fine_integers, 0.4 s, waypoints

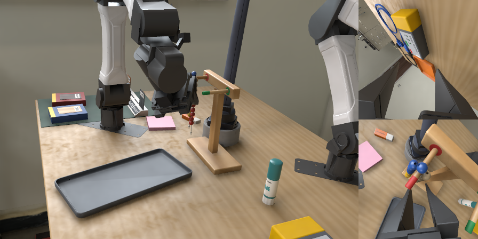R 126 -60 143, -47 32 -82, 3 94 35, 29. L 294 331 117, 76 -30 -57, -10 82 -56, 75. Camera 866 146 440, -87 -27 -41, -32 95 6
12571,-6003,14321,757,-26043,-4769,2900,29350,33088,11666,-4263,22152,-6270,7500

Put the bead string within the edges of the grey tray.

10438,-5889,12746,842,-26167,-4580,2900,29349,33087,11666,-4262,22153,-6270,7500
